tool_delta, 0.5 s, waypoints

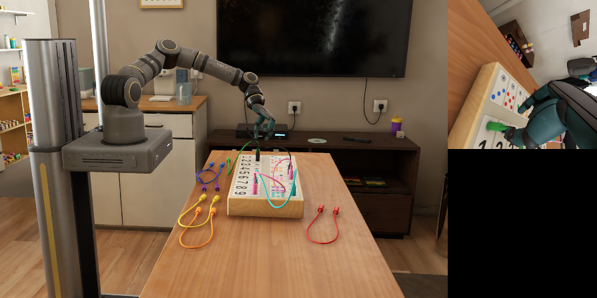R 131 340 1419, -27 90 -35, 80 1 -60, 17, tips 13 19 104, 13 60 105, 5 37 62. Base. Camera 465, 0 26 97, 100 0 0

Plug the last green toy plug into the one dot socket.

R484497474499541498500t500500500i500500500m500500500 B500500500
